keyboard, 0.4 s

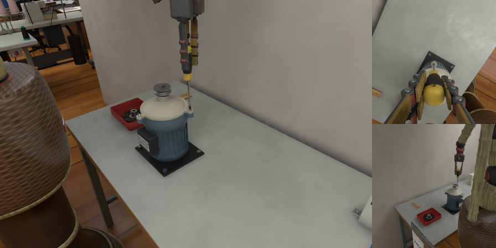R -7 261 724, 0 100 0, -34 -1 -94, 31. Base. Camera 623, -3 55 83, 100 5 0

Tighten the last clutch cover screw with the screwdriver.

> f1 e16 x31
